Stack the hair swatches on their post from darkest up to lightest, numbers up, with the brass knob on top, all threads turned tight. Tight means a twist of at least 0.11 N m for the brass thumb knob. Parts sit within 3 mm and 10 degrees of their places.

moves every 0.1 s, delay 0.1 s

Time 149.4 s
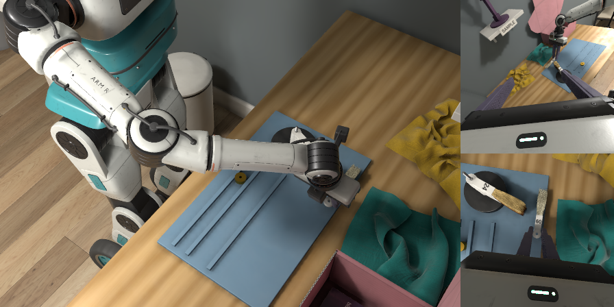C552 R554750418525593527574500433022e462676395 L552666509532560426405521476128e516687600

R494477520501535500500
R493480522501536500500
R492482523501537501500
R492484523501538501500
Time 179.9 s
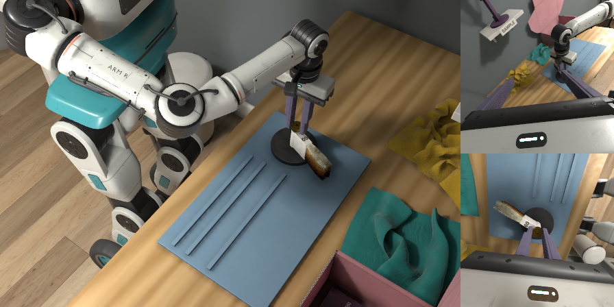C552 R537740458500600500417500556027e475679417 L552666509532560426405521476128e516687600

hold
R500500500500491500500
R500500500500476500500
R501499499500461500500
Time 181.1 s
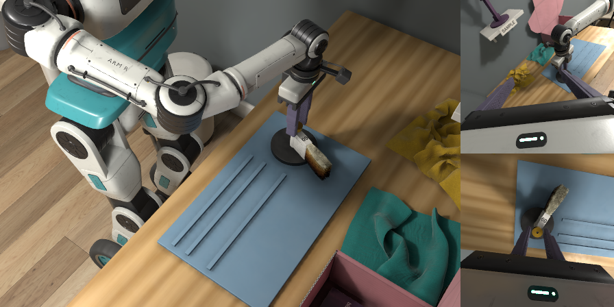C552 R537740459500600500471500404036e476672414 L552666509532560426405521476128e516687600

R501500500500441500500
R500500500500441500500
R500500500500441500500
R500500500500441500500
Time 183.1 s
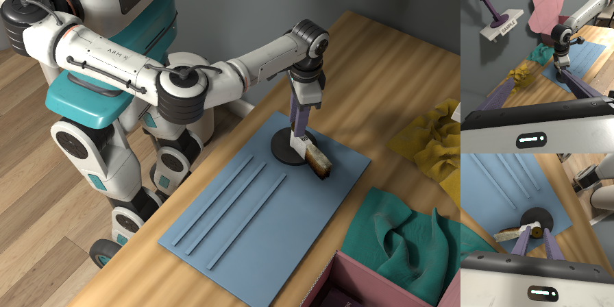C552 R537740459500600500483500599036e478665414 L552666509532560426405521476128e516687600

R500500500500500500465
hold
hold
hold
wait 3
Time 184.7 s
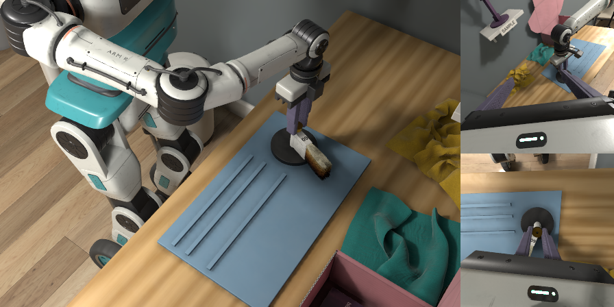C552 R537740459500600500591500542026e477666414 L552666509532560426405521476128e516687600

R500501500500559500500e498509500
R500501500500559500500
R500501500500559500500
R500501500500559500500
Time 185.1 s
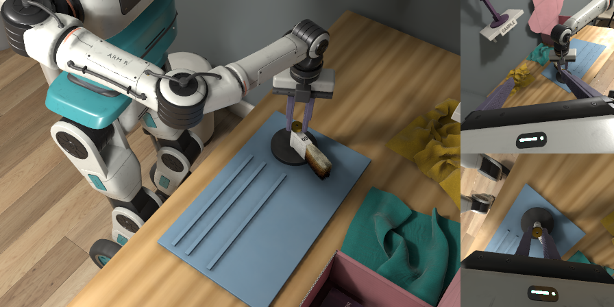C552 R537740459500600500594500466026e477669414 L552666509532560426405521476128e516687600

R500501500500559500500
R500501500500559500500
R500501500500559500500
R500501500500559500500
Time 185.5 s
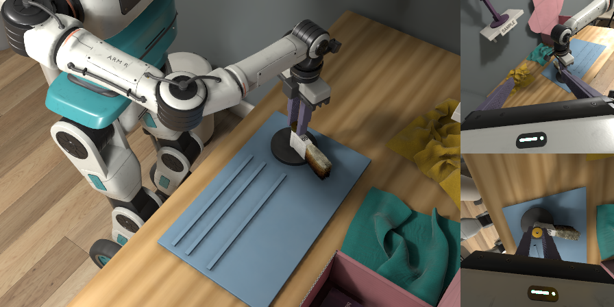C552 R537740458500600500533500406026e477671414 L552666509532560426405521476128e516687600

R500501500500559500500
R500502500500559500500
R500502501500559500500
R500502501500559500500
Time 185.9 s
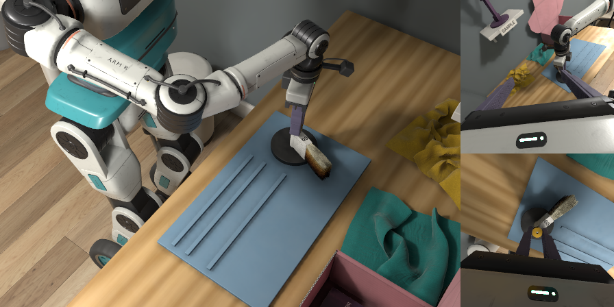C552 R537740458500600500439500421026e476673415 L552666509532560426405521476128e516687600

R500502501500558500500
R500502501500558500500
R500502501500559500500
R500502501500559500500
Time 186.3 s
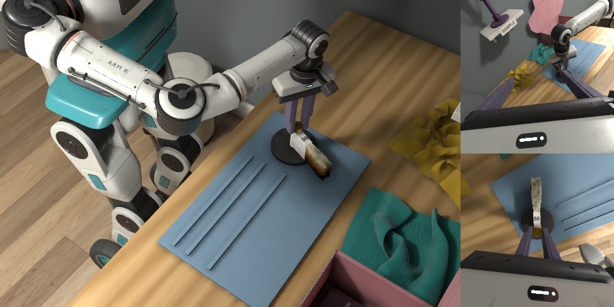C552 R537740458500600500401500486026e476675415 L552666509532560426405521476128e516687600

R500502501500555500500
R500502501500548500500e498510504
R500501501500534500500
R500501501500516500500
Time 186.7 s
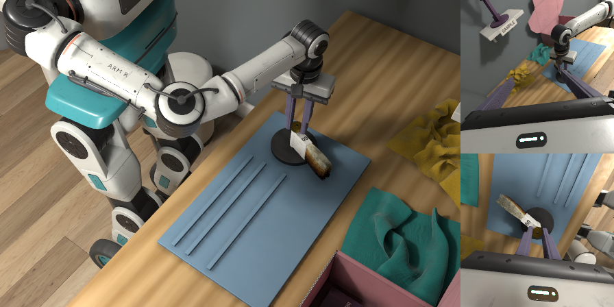C552 R537740458500600500416500555026e475679417 L552666509532560426405521476128e516687600

hold
hold
R500501501500499500510
hold
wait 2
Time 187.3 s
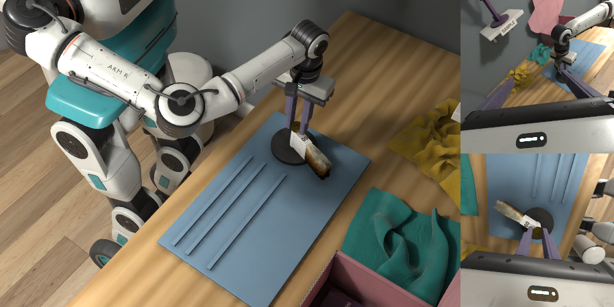C552 R537740459500600500417500556031e475679417 L552666509532560426405521476128e516687600

R500501500500497500500
R500500499500484500500
R500499499500469500500
R500499500500455500500
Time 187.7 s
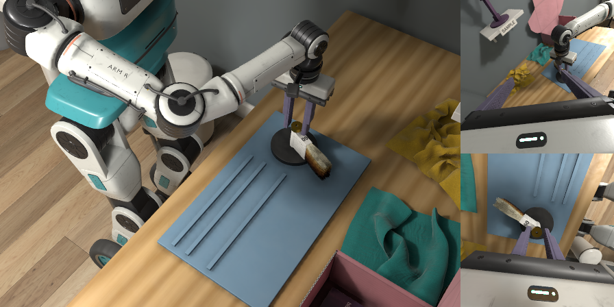C552 R537740459500600500406500534036e475678416 L552666509532560426405521476128e516687600

R500499500500447500500
R501499499500443500500
R501500499500442500500
R500500500500443500500
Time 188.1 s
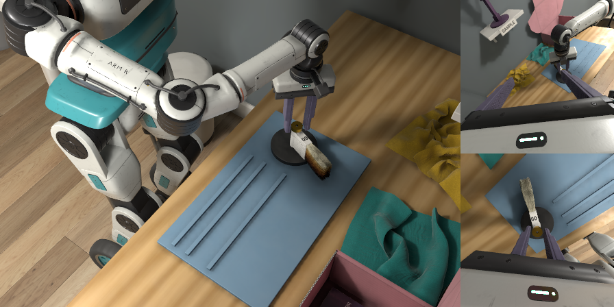C552 R537740459500600500407500463036e476674415 L552666509532560426405521476128e516687600

R500500500500443500500
R500500500500442500500
R500500500501442500500
R500500500501442500500
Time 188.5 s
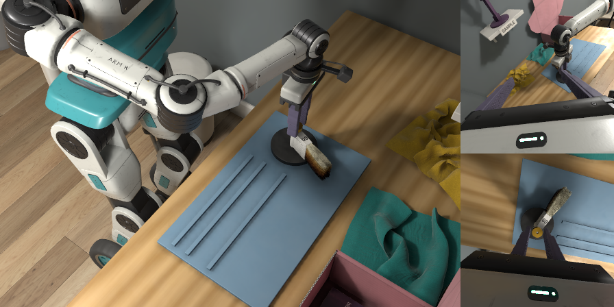C552 R537740459500600500468500405036e477672415 L552666509532560426405521476128e516687600

R500500500500442500500
R500500500500443500500
R500500501500443500500
R500500500500442500500
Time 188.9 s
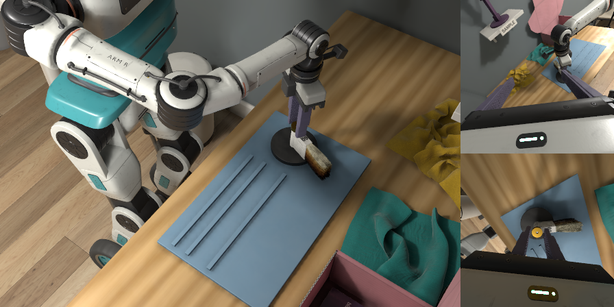C552 R537740459500600500551500414036e477669414 L552666509532560426405521476128e516687600

R500500500500442500500
R500500500500443500500
R500500500500443500500
R500500500501442500500
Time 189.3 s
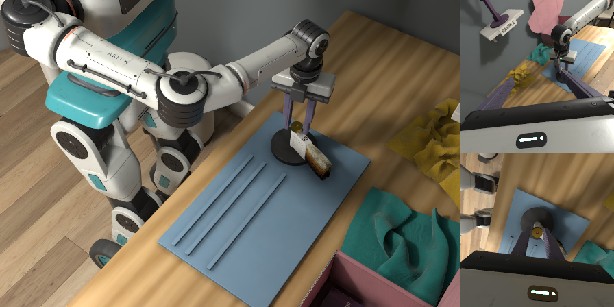C552 R537740459500600500599500483036e477667414 L552666509532560426405521476128e516687600

R500500500500442500500
R500500500500442500500e500500500
R500499500500442500500
R500500500500443500500
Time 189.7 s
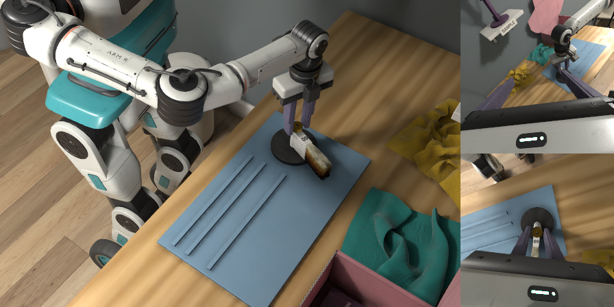C552 R537740459500600500576500565036e477667413 L552666509532560426405521476128e516687600

R500500500500444500500
R500500500500449500500
R500500500500459500500
R500500500500476500500
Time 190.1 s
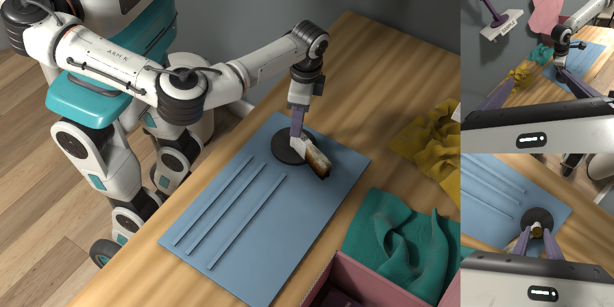C552 R537740459500600501508499600036e477665413 L552666509532560426405521476128e516687600

R500500500
R500500500499499500500
hold
R500500500500500500465
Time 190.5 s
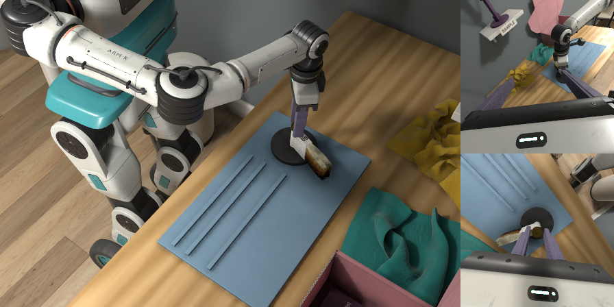C552 R537740459500600500494500600036e478665414 L552666509532560426405521476128e516687600

hold
hold
hold
hold
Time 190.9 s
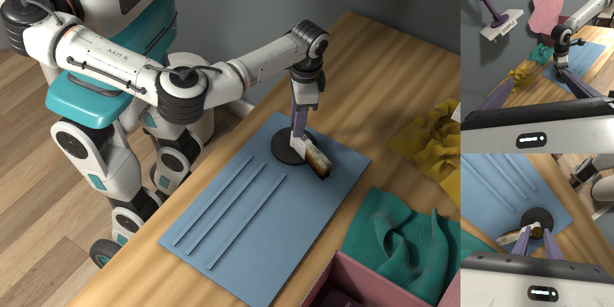C552 R537740458500600500494500600027e477665414 L552666509532560426405521476128e516687600

hold
R500500500500503500500
R500501500500515500500
R500502500500529500500
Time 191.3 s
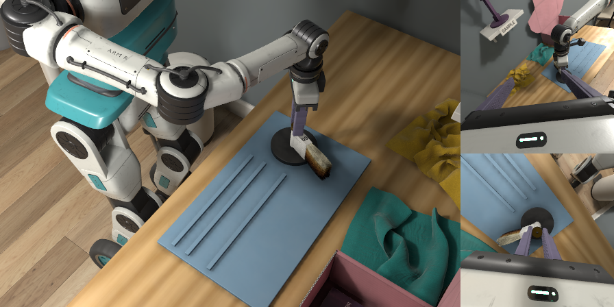C552 R537740458500600500499500600027e477665414 L552666509532560426405521476128e516687600

R500503500500542500500
R500504500500550500500
R500504500500554500500
R500504500500555500500
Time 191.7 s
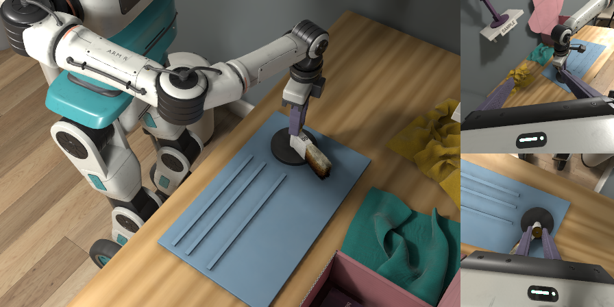C552 R537740459500600500559500580027e477666414 L552666509532560426405521476128e516687600

R500504500500555500500
R500504500500554500500
R500504500500554500500
R500504500500555500500e498509500
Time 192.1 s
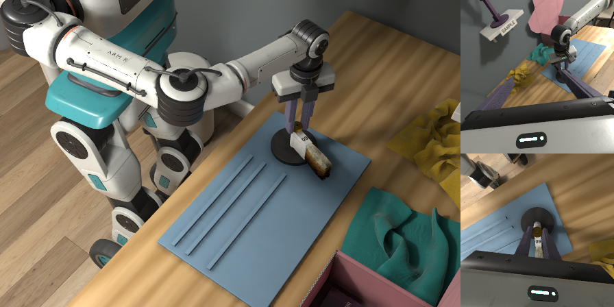C552 R537740459500600500599500512026e477667414 L552666509532560426405521476128e516687600

R500504500500555500500
R500504500500555500500
R500504500500555500500
R500504500500555500500
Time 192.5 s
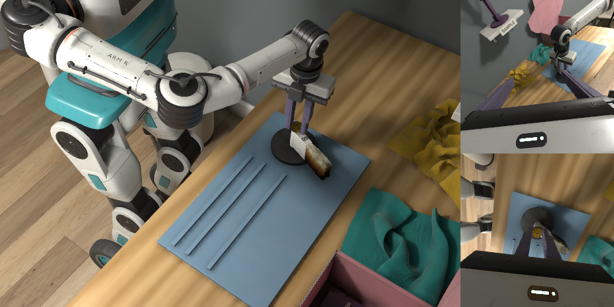C552 R537740459500600500576500435026e477670414 L552666509532560426405521476128e516687600

R500504500500554500500
R500504500500554500500
R500504500500555500500
R500504500500555500500
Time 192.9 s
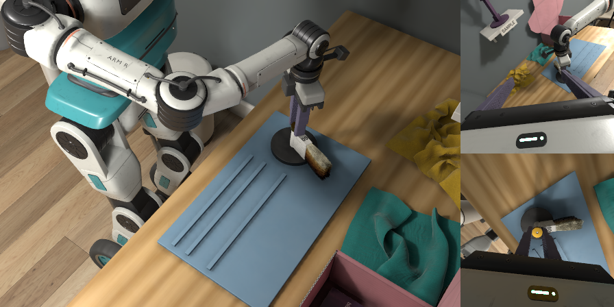C552 R537740459500600500505500400026e477671415 L552666509532560426405521476128e516687600

R500504500500555500500
R500504500500555500500
R500504500500555500500
R500504500500554500500e498511503
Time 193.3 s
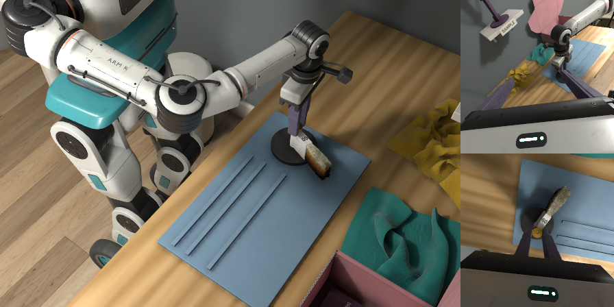C552 R537740458500600500430500428026e476674415 L552666509532560426405521476128e516687600

R500504500500554500500
R500504500500554500500
R500504500500548500500
R500504500500541500500
